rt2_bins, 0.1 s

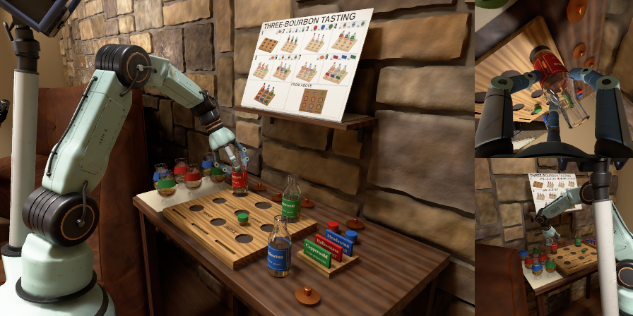R 522 67 121, 26 -41 -87, 46 -74 48, 50, tips 0 -30 146, 32 19 146, -28 16 146. Base. Camera -148 -772 486, 60 75 -29, 78 -63 -1

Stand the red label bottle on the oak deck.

0 129 128 126 130 131 126 192 128 128 128 128 128 128 128 128 128 128 128 128
